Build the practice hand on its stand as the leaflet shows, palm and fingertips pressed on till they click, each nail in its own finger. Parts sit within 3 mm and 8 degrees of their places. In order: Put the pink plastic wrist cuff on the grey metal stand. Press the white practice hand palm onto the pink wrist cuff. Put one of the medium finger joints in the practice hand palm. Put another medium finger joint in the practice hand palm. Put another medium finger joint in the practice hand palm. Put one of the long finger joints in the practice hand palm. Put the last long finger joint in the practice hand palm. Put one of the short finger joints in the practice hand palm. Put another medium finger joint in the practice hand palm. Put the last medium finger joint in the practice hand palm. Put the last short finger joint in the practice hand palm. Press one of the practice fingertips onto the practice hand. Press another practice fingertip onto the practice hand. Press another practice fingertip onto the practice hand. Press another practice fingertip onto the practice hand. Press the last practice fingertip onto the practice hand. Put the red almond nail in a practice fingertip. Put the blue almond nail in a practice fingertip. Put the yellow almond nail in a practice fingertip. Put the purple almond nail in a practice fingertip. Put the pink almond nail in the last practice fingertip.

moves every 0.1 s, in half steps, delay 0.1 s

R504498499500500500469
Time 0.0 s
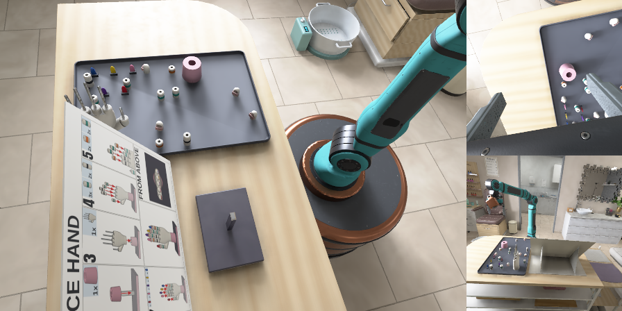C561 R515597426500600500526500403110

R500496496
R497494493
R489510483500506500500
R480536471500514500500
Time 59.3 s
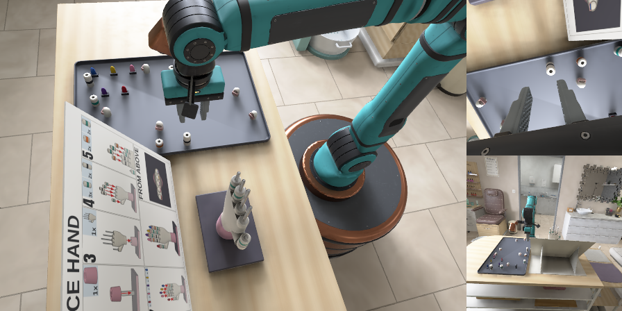C561 R501641348500600501403500477035

R496566501
R500546500
R500522500
hold
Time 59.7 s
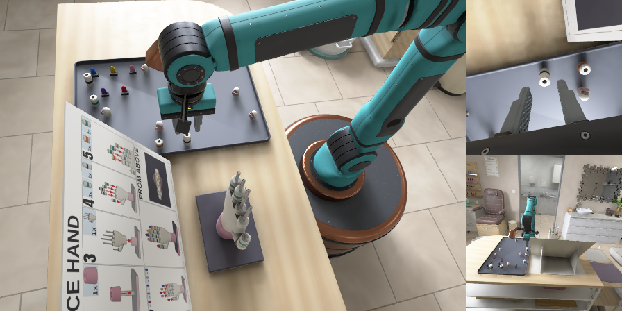C561 R498654348500600501403500477035

R503500501
hold
hold
R502514499498500501500
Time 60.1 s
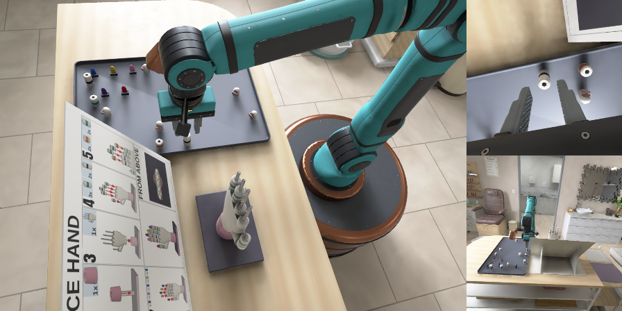C561 R498655349500600501403500477035

R502530499
R502540499
R503538501
R503528501
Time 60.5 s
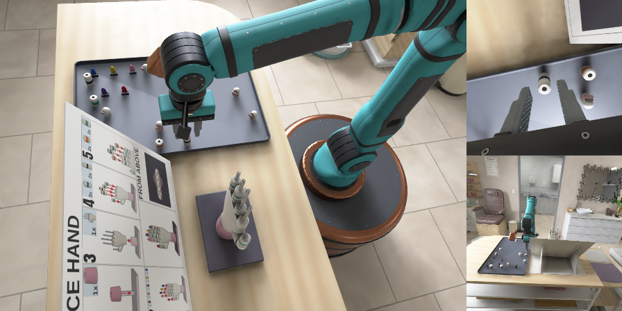C561 R498659348500600500403500477035

R501518502
hold
R502502499
hold
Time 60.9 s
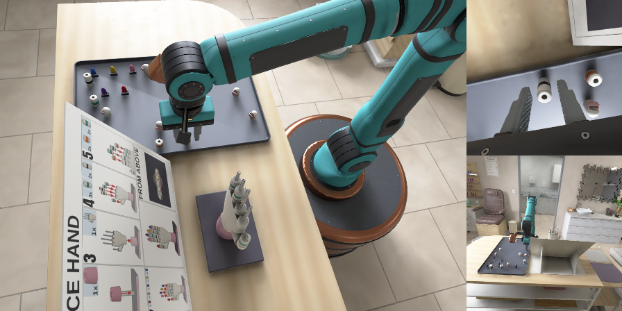C561 R498664349500600500403500477035

R502498499500500500474
hold
hold
hold
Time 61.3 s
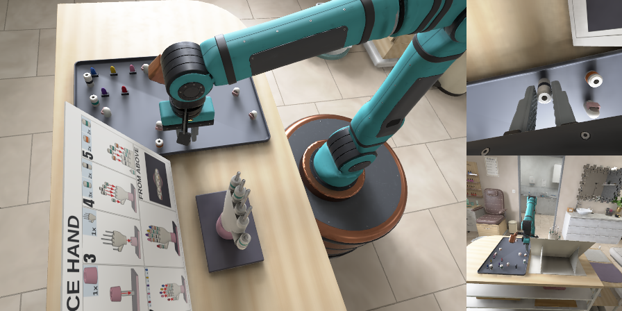C561 R498664348500600500403500477016

R503488501
R502470499
R505442496
R508414488
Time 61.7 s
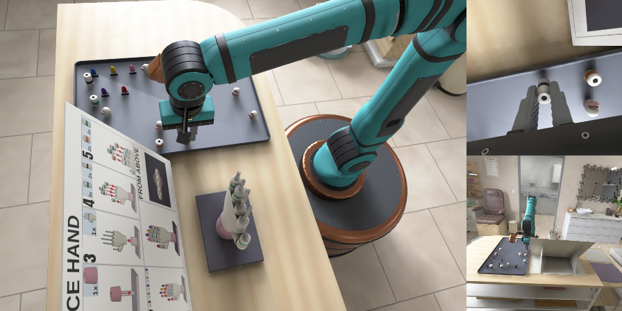C561 R498662348500600500403500477016

R512392476
R518384463
R524384450
R529388442
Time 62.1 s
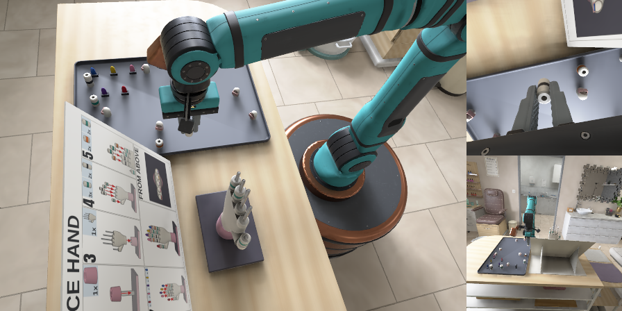C561 R500646345499600500403499477016

R535392433
R537396428
R540402420
R541406416
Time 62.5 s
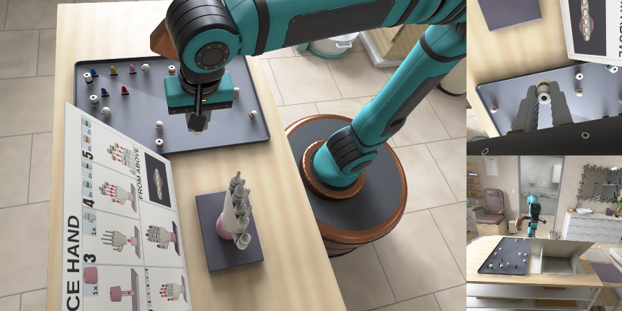C561 R506626333499600501403499477016

R544412413
R545414410
R546418408
R545420406
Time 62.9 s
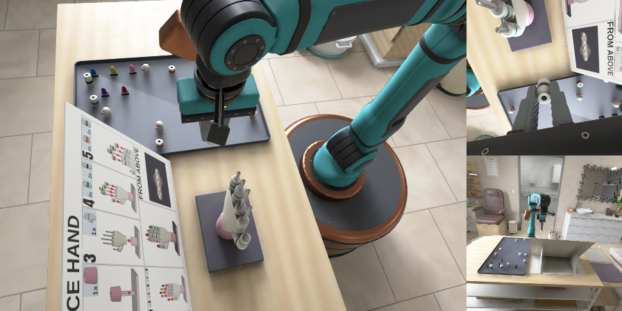C561 R513611318499600501403499477016

R544426408
R543432411
R541444418
R537462428
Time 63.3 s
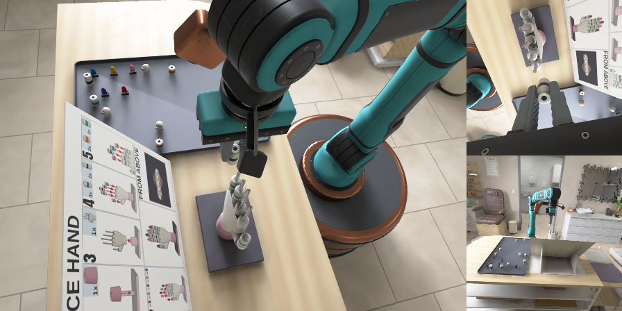C561 R520599304499600501403499477016

R527484447
R516502468
R508510486
R506508498
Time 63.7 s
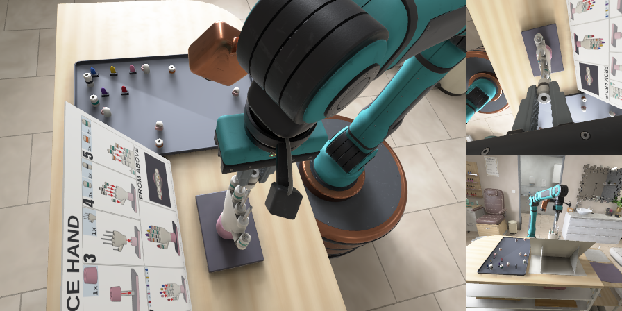C561 R525595293499600500403499477016

hold
hold
R501498502
hold
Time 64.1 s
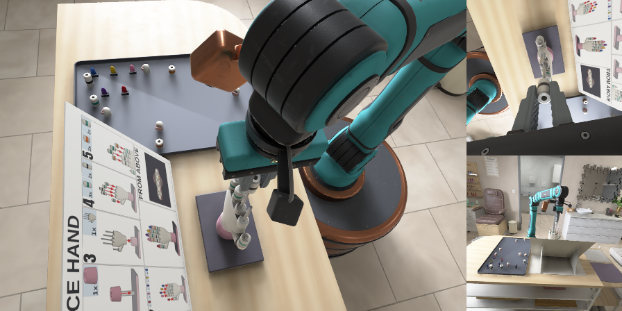C561 R525597293500600500403500477016

R501498502
hold
R501504504
R501512504
R501522504
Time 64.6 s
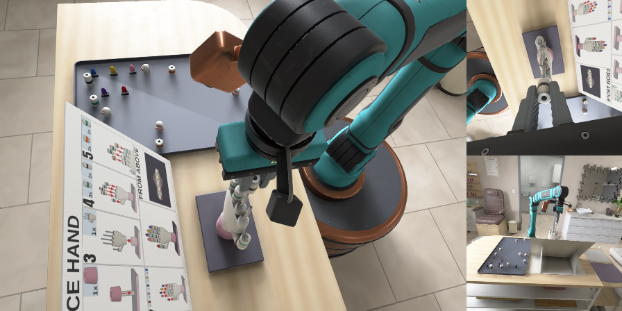C561 R525598293500600500403500477016

R501532504
R501552504
R501570502
R503578501
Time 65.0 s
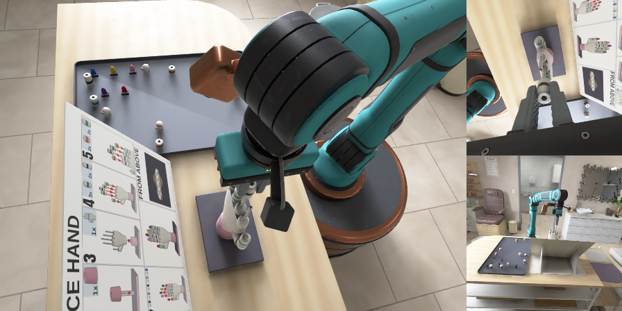C561 R525604293500600500403500477016

R503576501
R503558501500500500500
R501540502
R501520504
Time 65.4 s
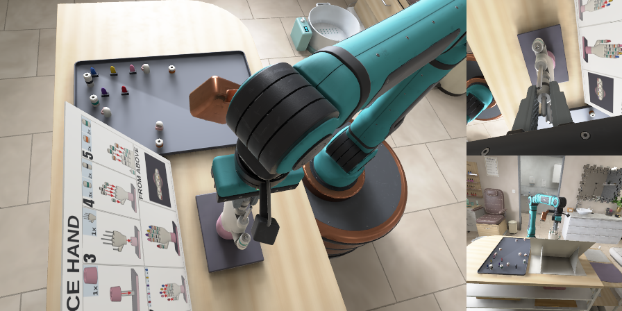C561 R525617293500600500403500477016

hold
hold
R503498501
hold
R503498501500500500519
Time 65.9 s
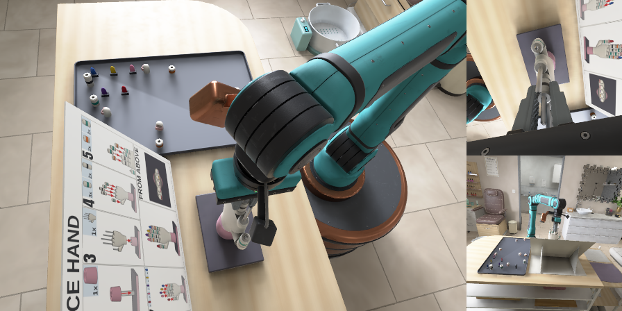C561 R525619293500600500403500477016

hold
hold
hold
R501494502
R501478502
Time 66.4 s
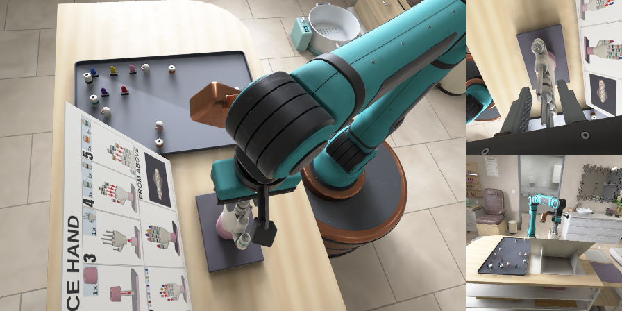C561 R525619293500600500403500477035

R500454504
R498424516
R492404531
R482408560
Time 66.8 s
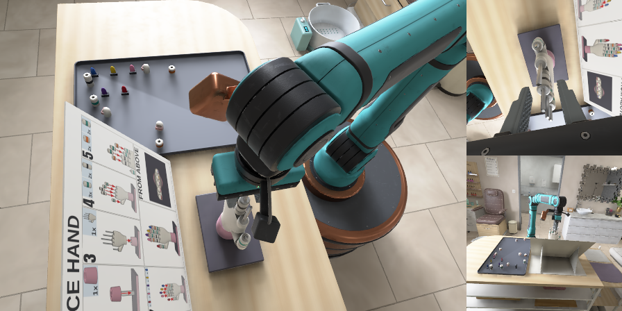C561 R525613293500600500403500477035

R473428585
R457464606
R445494613
R431520612
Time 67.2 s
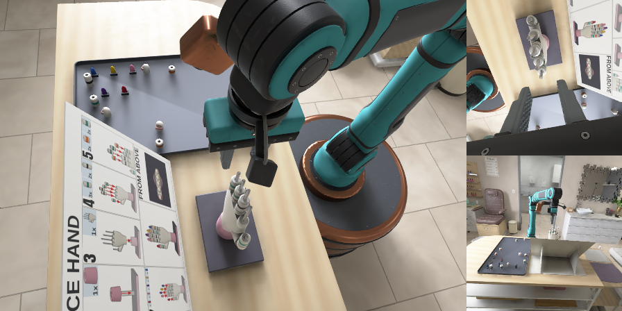C561 R520600305500600500403500477035

R423534606
R416540600
R414544595
R411548592
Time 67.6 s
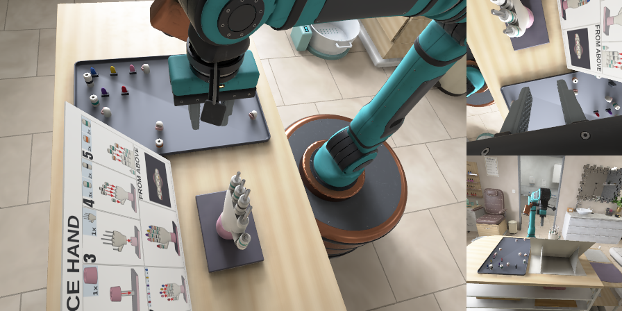C561 R508604323500600500403500477035

R409550588
R407552587
R407552587
R406554585
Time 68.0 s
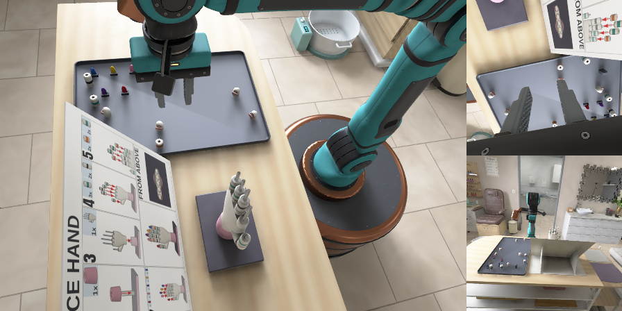C561 R492612338500600500403500477035

R407554582
R407554581
R407554581
R405554583
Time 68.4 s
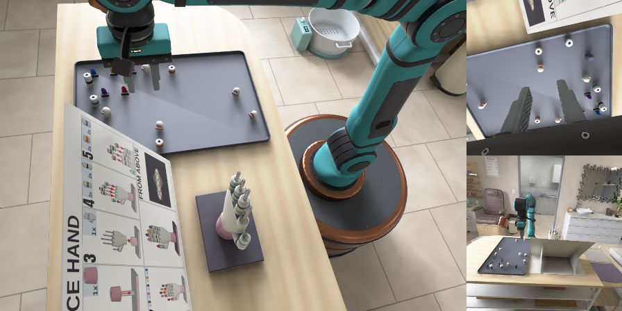C561 R476622352500600500403500477035

R405554583
R407554581
R408556580
R410558579
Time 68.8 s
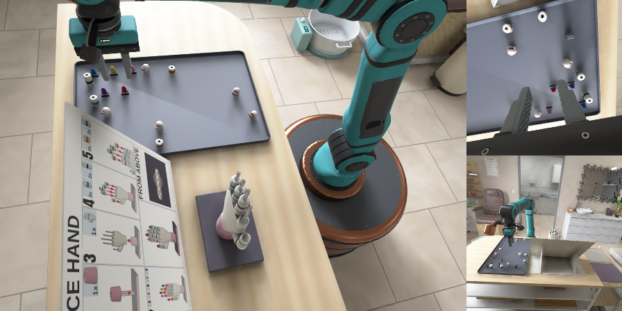C561 R459631366500600500403500477035

R410560579
R413564576
R418566572
R432564558
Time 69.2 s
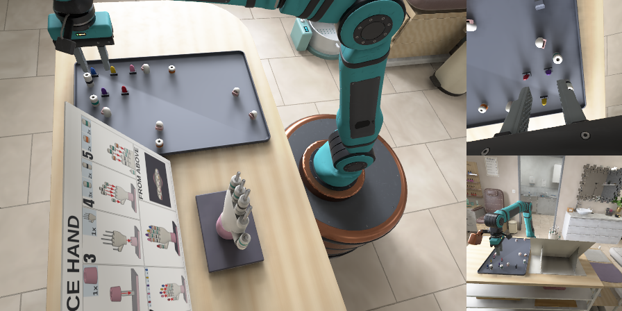C561 R443642379500600500403500477035

R447558546
R469548527
R486536514
R499520503
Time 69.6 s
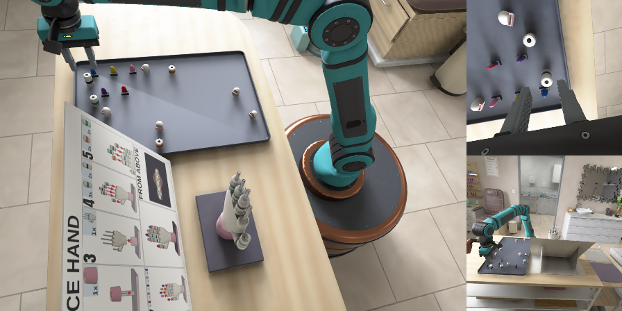C561 R433652388500600500403500477035

hold
hold
hold
hold
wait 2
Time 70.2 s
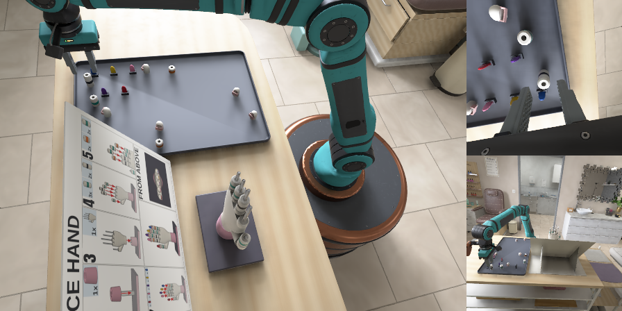C561 R432655388500600500403500477035

R503496497
hold
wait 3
R503514497
R503530497
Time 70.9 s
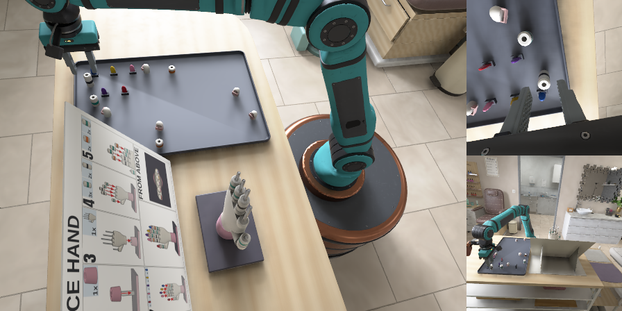C561 R432655388500600500403500477035

R503540497
R502538499
R502526499
R502518499
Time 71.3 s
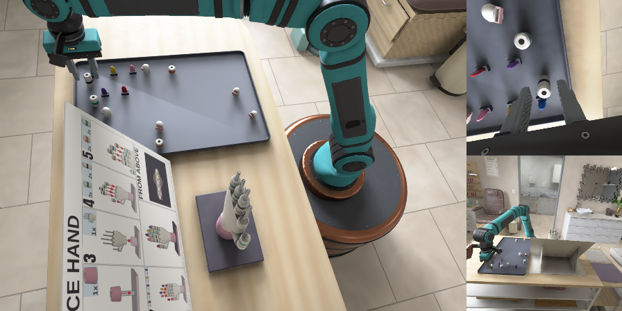C561 R432661388500600500403500477035

hold
hold
hold
R504498499500500500474
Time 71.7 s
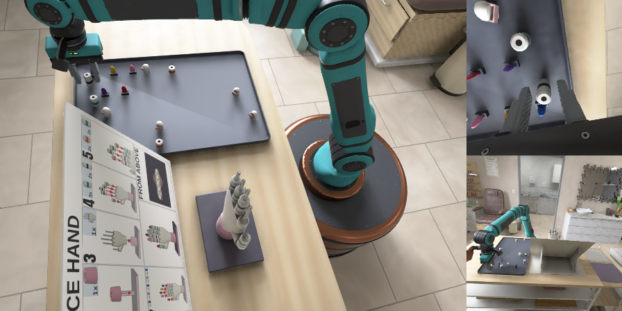C561 R432664388500600500403500477035

hold
hold
R502496499
hold
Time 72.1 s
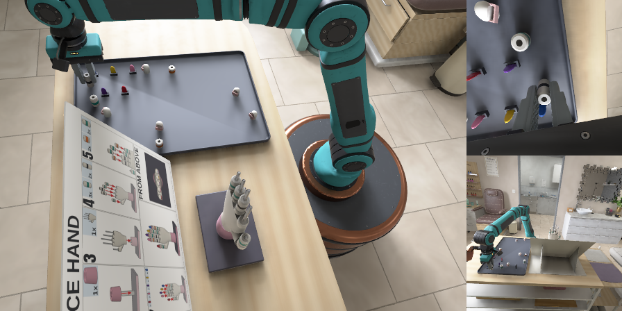C561 R432664388500600500403500477016

hold
R504486499
R505468496
R513440489
R526414477
R543400462
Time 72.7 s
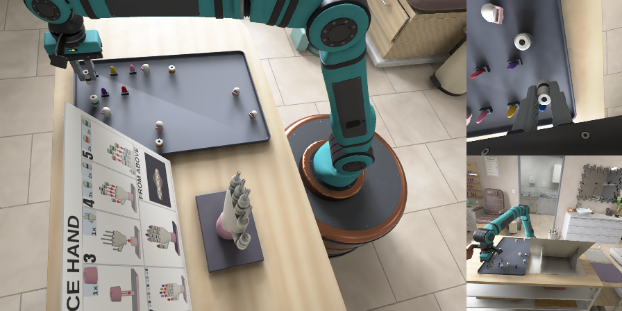C561 R433660388500600500403500477016

R558396450
R569402439
R577408432
R582416428
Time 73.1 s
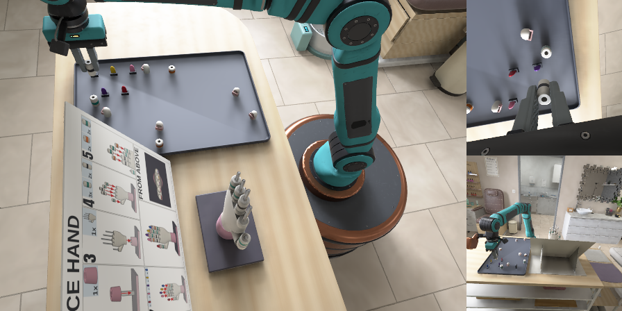C561 R441643380500600500403500477016

R585420425
R586424422
R587428420
R590434421
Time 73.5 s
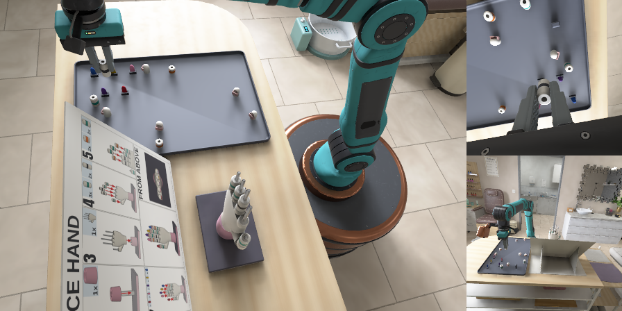C561 R455630368500600501403500477016

R592436420
R592436420
R593436419
R593436418
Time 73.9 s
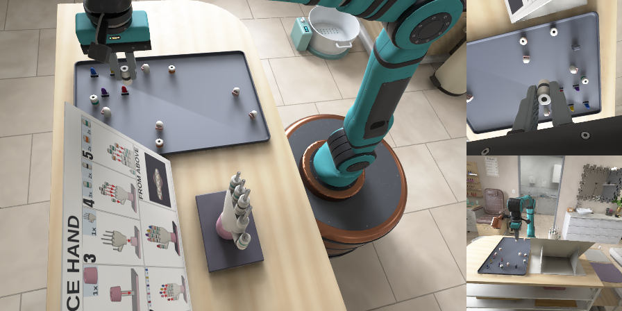C561 R470619355500600501403500477016

R593436418
R591438418
R589438419
R589440419
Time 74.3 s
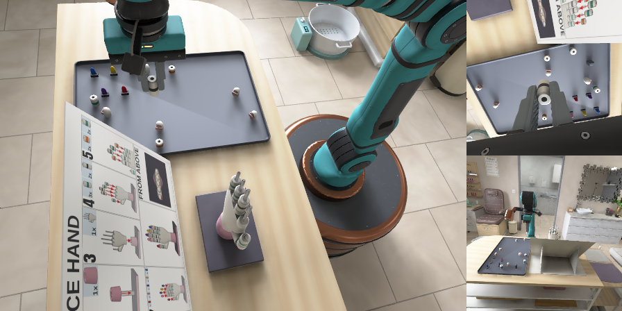C561 R486608341500600501403500477016

R590440416
R589442415
R589442413
R585446410
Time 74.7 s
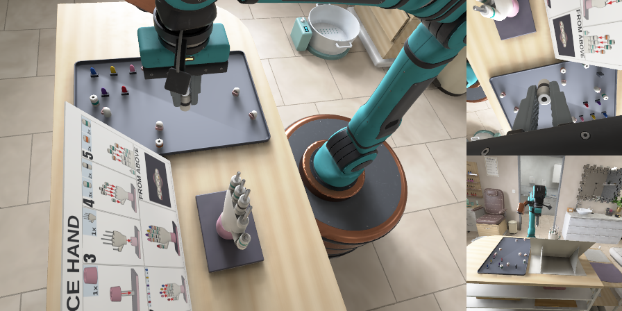C561 R501598327500600501403500477016

R584448406
R579454399
R573464393
R561484389
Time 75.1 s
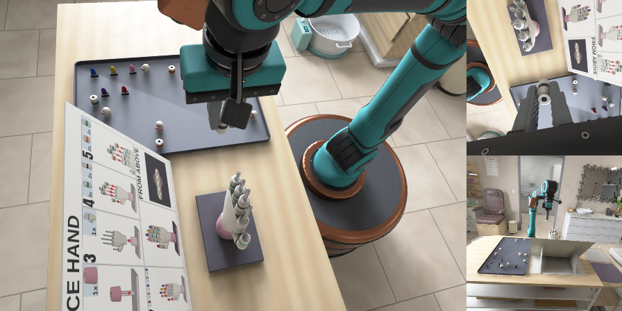C561 R517589308500600501403500478016

R549510387
R538536402
R525558431
R513562461
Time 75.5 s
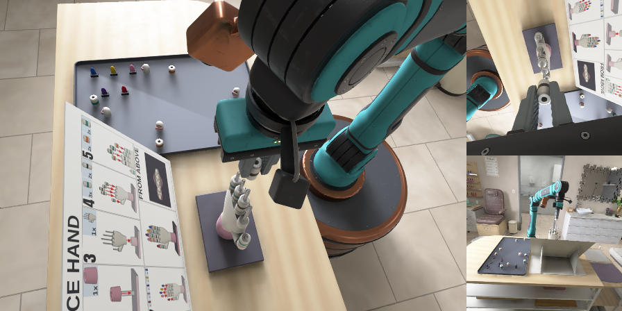C561 R525590292500600501403500477016

R505552485
R503534497
hold
hold
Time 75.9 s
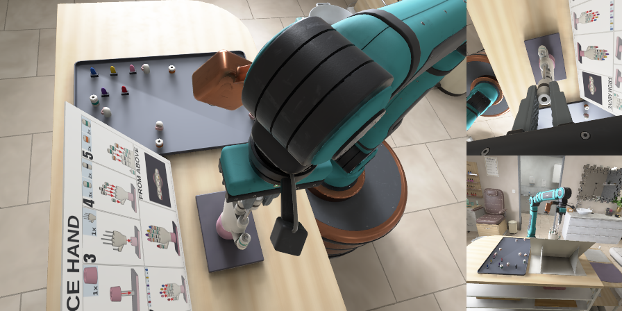C561 R527600287500600500403500477016

R501498502
hold
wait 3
R500498506
hold
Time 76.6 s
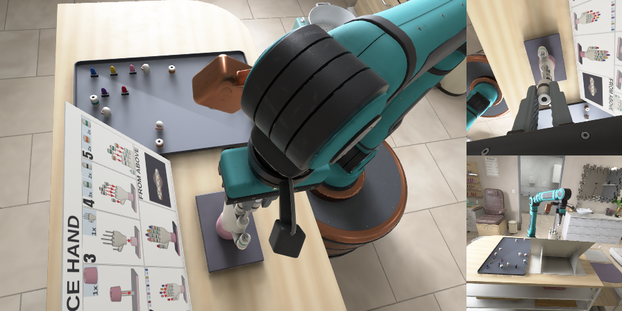C561 R526600287500600500403500477016

hold
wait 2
R503502503
R503510503
R503518503
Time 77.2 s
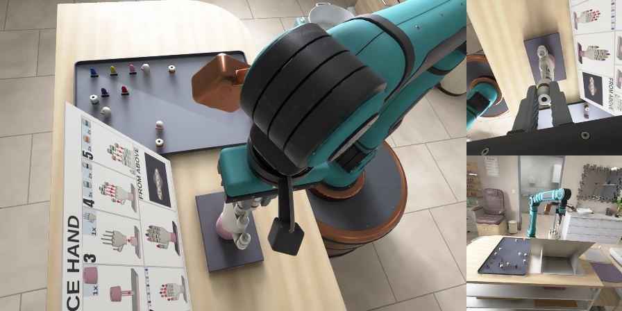C561 R526601287500600500403500477016

R503526501
R501544502
R501560502
R501570504
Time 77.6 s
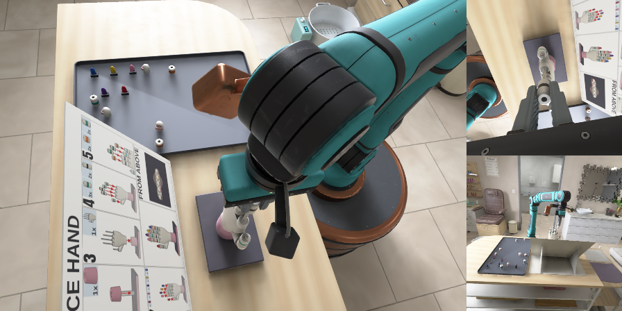C561 R526605287500600500403500477016

R503566503
R503552503
R501536502
R501518502
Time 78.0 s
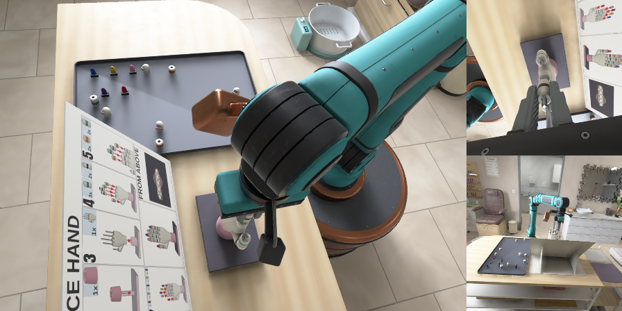C561 R527617287500600500403500477016

hold
hold
hold
R501498504500500500519
